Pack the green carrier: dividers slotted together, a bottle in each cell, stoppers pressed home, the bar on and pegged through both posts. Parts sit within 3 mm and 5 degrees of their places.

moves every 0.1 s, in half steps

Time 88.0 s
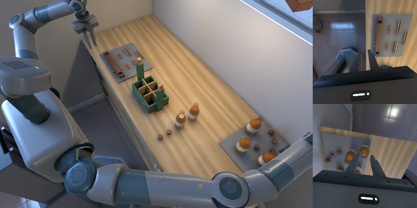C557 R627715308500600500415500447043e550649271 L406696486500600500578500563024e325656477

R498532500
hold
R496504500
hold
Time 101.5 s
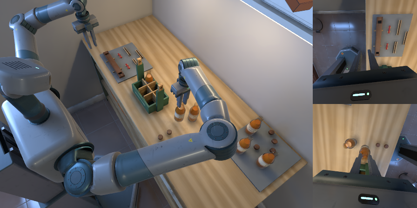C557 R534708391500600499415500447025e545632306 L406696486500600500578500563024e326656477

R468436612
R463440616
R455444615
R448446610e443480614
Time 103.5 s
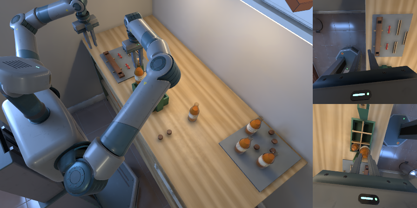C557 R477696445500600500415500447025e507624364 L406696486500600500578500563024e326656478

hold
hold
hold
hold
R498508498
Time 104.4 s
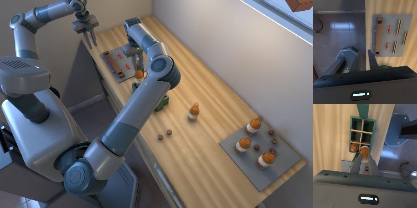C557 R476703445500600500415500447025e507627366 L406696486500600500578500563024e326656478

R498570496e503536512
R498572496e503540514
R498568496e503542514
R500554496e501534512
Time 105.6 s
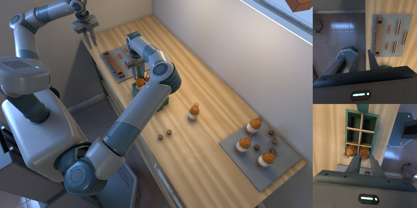C557 R476720445500600500415500447042e509635368 L406696486500600500578500563024e326656478

hold
R500486498
R500464498
R502444496
R511434491
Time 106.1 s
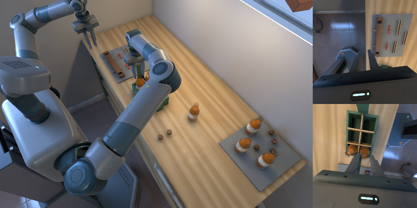C557 R476715445500600500415500447042e509633367 L406696486500600500578500563024e326656478

R531432482
R559438468
R586448456
R604458448
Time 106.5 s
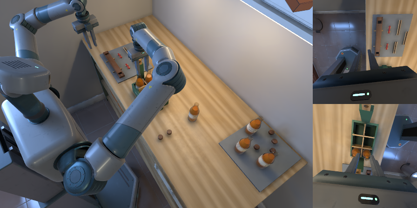C557 R484705441501600500415501447042e513628361 L406696486500600500578500563024e326656478

R612466444500500500503
R615474440
R615478436
R615484434e551498432
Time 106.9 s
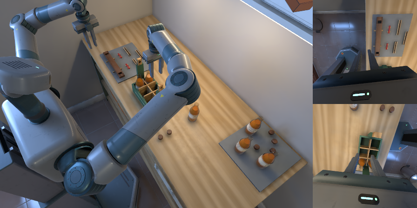C557 R501701433500600500415500447045e524627348 L406696486500600500578500563024e326656478

R614488430e549500430
R612492426e547504429
R610496424e546508427
R608502420
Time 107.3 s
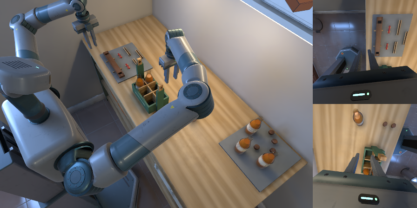C557 R523699420500600500415500447045e533627335 L406696486500600500578500563024e326656478

R604506418
R603510415
R601516413
R599522413
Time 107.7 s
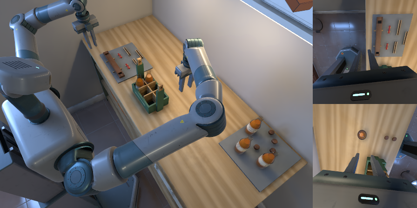C557 R541701407500600500415500447045e541629321 L406696486500600500578500563024e326656478

R588534420
R573544435e522528451
R550550454
R528550474
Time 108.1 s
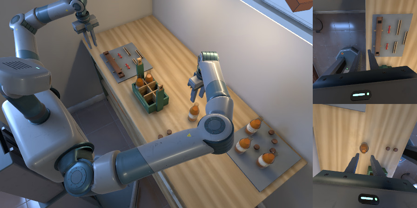C557 R555708395500600500415500447045e545634310 L406696486500600500578500563024e326656477

R511542487
hold
hold
R500500496
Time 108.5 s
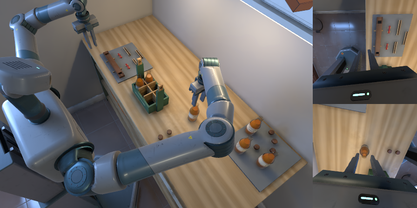C557 R556713394501600500415500447045e546637309 L406696486500600500578500563024e326656477

hold
hold
R498518502
R498536504
R498548504
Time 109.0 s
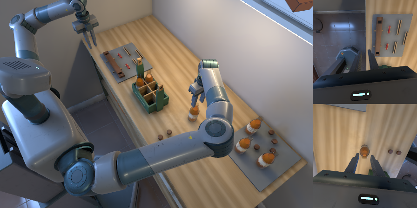C557 R556717395501600500415500447045e546638310 L406696486500600500578500563024e326656478

R500546500
R500532498
hold
hold
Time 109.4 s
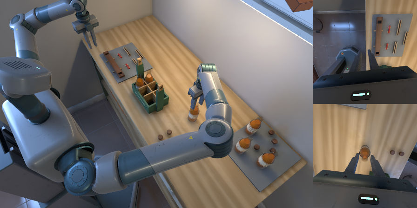C557 R556722395500600500415500447045e547642311 L406696486500600500578500563024e326656478

R498498498
R498498498500500500460
R498498498500500500460
R500498498500500500473
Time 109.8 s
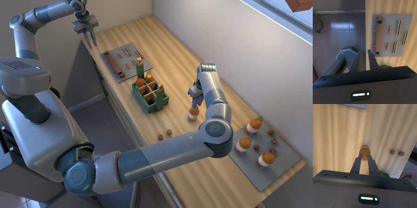C557 R556722395500600500415500447025e547642311 L406696486500600500578500563024e326656478

hold
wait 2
R498476498
R496452500
R479428512
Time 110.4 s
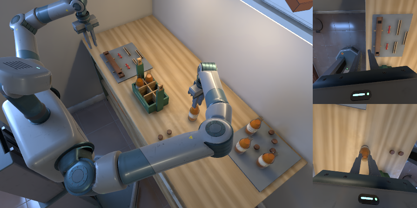C557 R556720395500600500415500447025e547640311 L406696486500600500578500563024e326656478

R458416529
R434414549e474454550
R419420562e467452564
R408430571e462458573
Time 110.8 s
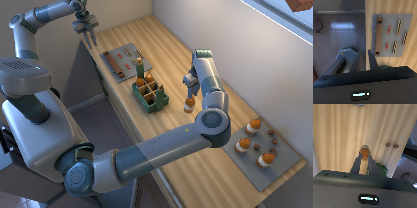C557 R549708401500600500415500447025e543633317 L406696486500600500578500563024e326656477

R404438575e458464579
R402442577e454468583
R400446575e450470584
R398448575e446472584
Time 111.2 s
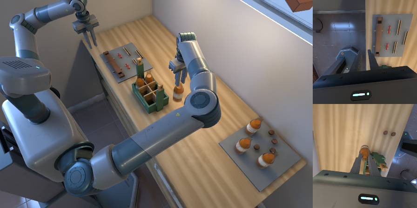C557 R530697416500600499415500447025e535626331 L406696486500600500578500563024e326656478

R396450576e439474586
R394456576e435480587
R396462576e431484587
R400472571e434492581
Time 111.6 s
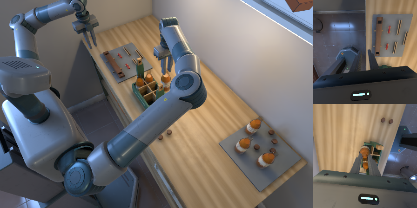C557 R513689429500600499415500447025e525622345 L406696486500600500578500563024e326656478

R409486561e438498574
R432510545e456510557
R456528527502500502500e475518538
R479538510
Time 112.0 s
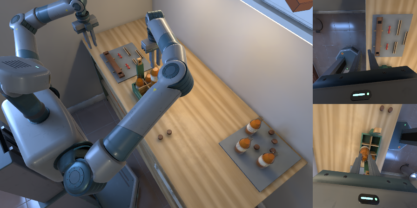C557 R500689438501600500415500447025e517622355 L406696486500600500578500563024e326656478

R492538501
R498524498
R498510496
hold
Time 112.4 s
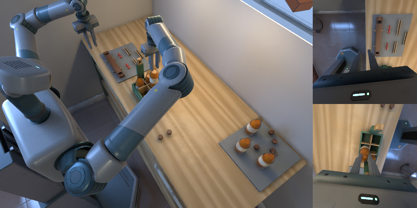C557 R499696439500600500415500447025e517625356 L406696486500600500578500563024e326656478

hold
R500496496
hold
hold
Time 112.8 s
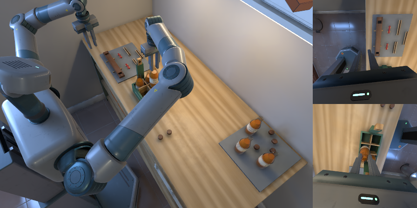C557 R499696439500600500415500447025e517625356 L406696486500600500578500563024e326656478

R500508496
R502522496
R502538496
R500548496
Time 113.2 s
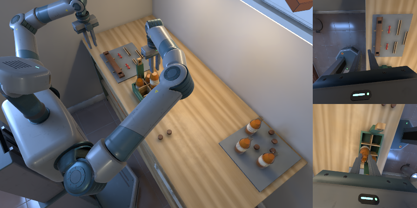C557 R499701440500600500415500447025e518627356 L406696486500600500578500563024e326656478

R500560496
R498570496
R498572496
R498566496
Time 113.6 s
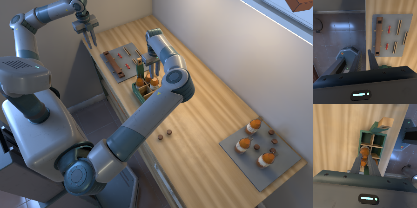C557 R499713439500600500415500447025e520633357 L406696486500600500578500563024e326656478

R500552496
R498538496
R498520496
hold
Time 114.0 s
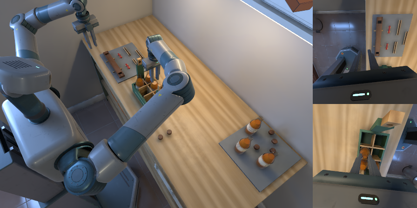C557 R499720439500600500415500447025e521638357 L406696486500600500578500563024e326656478

hold
hold
R500500496500500500517
hold
hold
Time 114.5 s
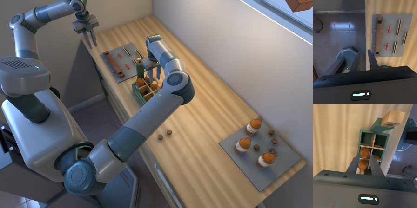C557 R499720439500600500415500447042e521638358 L406696486500600500578500563024e326656478

hold
R498484498
R498460498
R504438494500502500500
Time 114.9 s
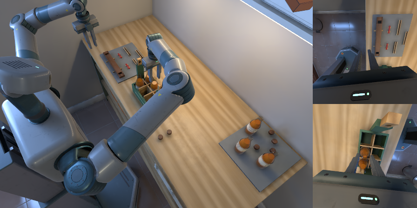C557 R499717439500600500415500447042e521637357 L406696486500600500578500563024e326656478

R515424485500504500500
R538424469500508500500
R564428449500512500500e526456448
R586438428500514500503e541462429
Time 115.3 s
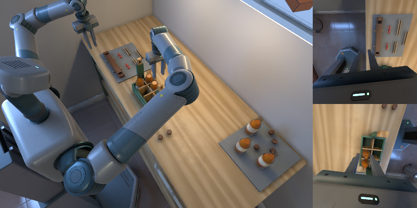C557 R507704434500600500412500452042e523630352 L406696486500600500578500563024e326656478

R595450413500514500500
R596464401500514500500
R590472392500514500500
R583480386498514500500
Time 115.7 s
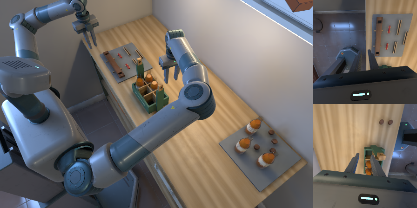C557 R523698418500600501409500459045e532625335 L406696486500600500578500563024e326656478

R575484379498514500500
R572488375498512500500e541492385
R568488373500512500500e535492380
R566490371500512500500
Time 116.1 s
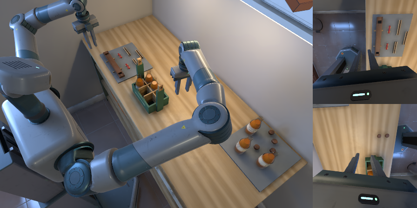C557 R535696397500600501406500466045e540623314 L406696486500600500578500563024e326656478

R564490370498514500500
R562492370498514500500
R562492370498512502500
R562492370500512500500e509510380
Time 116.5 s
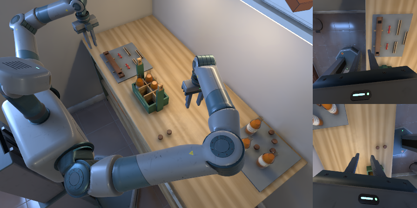C557 R546695376500600501404500474045e545624292 L406696486500600500578500563024e326656478

R562492368500512500500e503512384
R562494368498512500500e499516386
R560494370498512500500e494520391
R562494370498512500500e490522395
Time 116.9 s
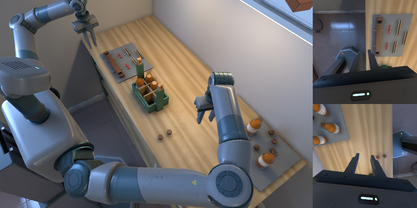C557 R557694354500600500402500481045e545627271 L406696486500600500578500563024e326656477

R562494370498514500500e486526397
R562492370500514500500e483528402
R560494370500514500500e481532406
R560494370498512500500e477530410
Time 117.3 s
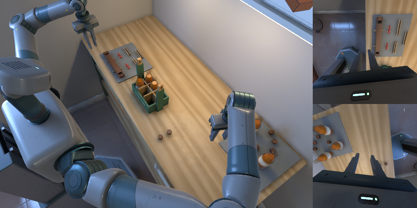C557 R568693332500600501401500489045e542632253 L406696486500600500578500563024e326656478

R562494370498512500500e476528420
R562494370498512500500
R562492372498512500500
R560492372498512500500
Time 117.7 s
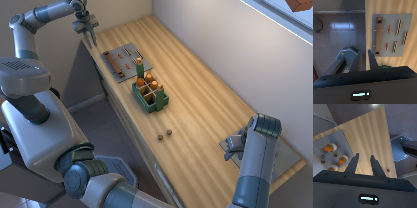C557 R579692310500600500400500496045e537637238 L406696486500600500578500563024e326656478

R558492374
R553494388
R541496411e484510471
R527496440
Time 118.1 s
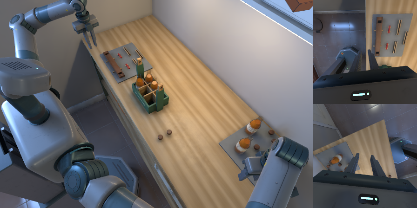C557 R588692292499600500400499498045e533642230 L406696486500600500578500563024e326656478

R512496469
hold
hold
hold
hold
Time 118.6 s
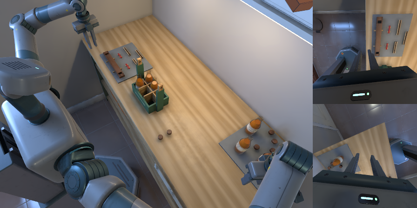C557 R589691289500600500400500498045e533642228 L406696486500600500578500563024e326656478

hold
hold
R498498502
hold
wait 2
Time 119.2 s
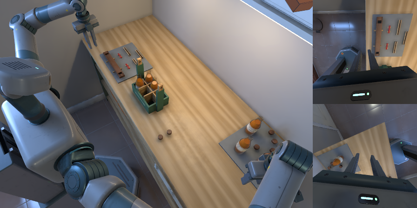C557 R589691290500600500400500498045e533642229 L406696486500600500578500563024e326656478

B500499501
B498494507
B495485520
R498498496 B492473535
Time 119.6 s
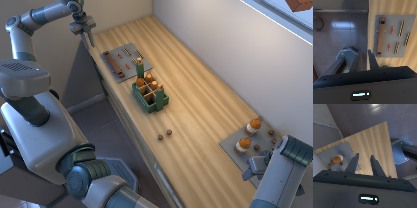C557 R592691295500600499400500494045e536642229 L401697483500600500575500566024e323656473

B490463547
B488455557
B486449565
B486444570
